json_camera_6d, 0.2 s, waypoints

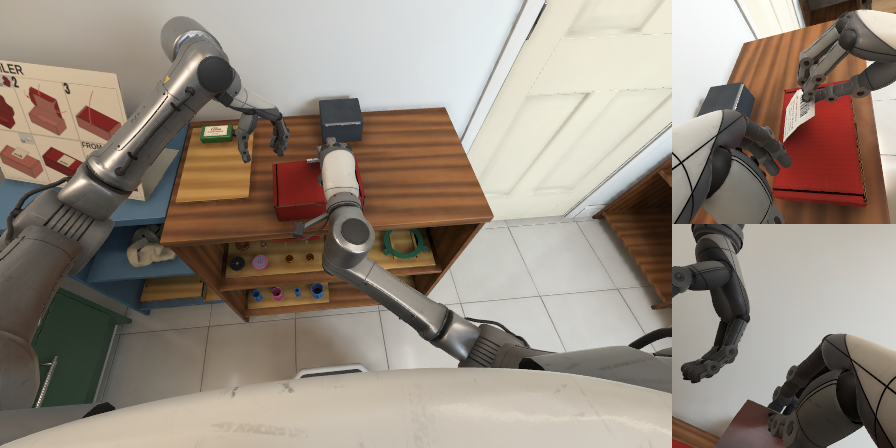R -25 -146 665, -18 -38 91, 4 -93 -37, 0, tips 18 44 133, 25 55 134, 7 58 134, -12 52 130. L -160 -157 657, -13 73 68, -76 37 -54, 60, tips 12 -13 134, 25 -88 135, 7 -89 135, -11 -89 131. Base. Camera 637, 0 -53 -85
{"right": {"position": [-0.025, -0.146, 0.665], "rotation": [-0.983, 0.032, -0.180, 0.038, -0.926, -0.375], "gripper": 0.000, "thumb": [0.018, 0.044, 0.133], "index": [0.025, 0.055, 0.134], "middle": [0.007, 0.058, 0.134], "ring": [-0.012, 0.052, 0.130]}, "left": {"position": [-0.160, -0.157, 0.657], "rotation": [0.639, 0.581, -0.504, -0.759, 0.368, -0.537], "gripper": 0.060, "thumb": [0.012, -0.013, 0.134], "index": [0.025, -0.088, 0.135], "middle": [0.007, -0.089, 0.135], "ring": [-0.011, -0.089, 0.131]}, "base": [0.000, 0.000, 0.000]}

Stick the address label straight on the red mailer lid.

{"right": {"position": [-0.024, -0.133, 0.674], "rotation": [-0.982, 0.026, -0.186, 0.043, -0.933, -0.357], "gripper": 0.000, "thumb": [0.014, 0.054, 0.130], "index": [0.023, 0.048, 0.131], "middle": [0.007, 0.054, 0.132], "ring": [-0.012, 0.052, 0.130]}, "left": {"position": [-0.160, -0.157, 0.658], "rotation": [0.639, 0.581, -0.504, -0.759, 0.368, -0.537], "gripper": 0.060, "thumb": [0.012, -0.013, 0.134], "index": [0.025, -0.088, 0.135], "middle": [0.007, -0.089, 0.135], "ring": [-0.011, -0.089, 0.131]}, "base": [0.000, 0.000, 0.000]}
